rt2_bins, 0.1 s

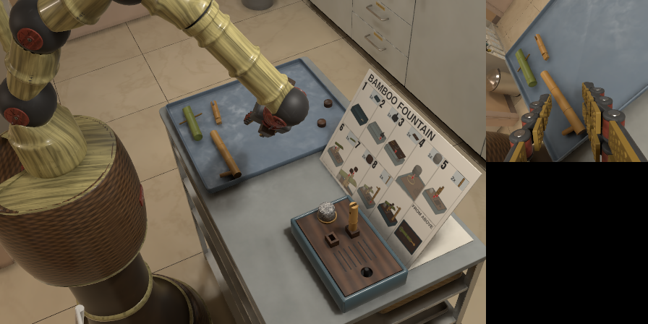R 547 48 191, -24 65 -72, 83 -25 -50, 38. Base. Camera 514 -993 1135, -1 70 -72, 99 -10 -12

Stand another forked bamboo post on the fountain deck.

0 119 149 127 113 127 140 182 128 128 128
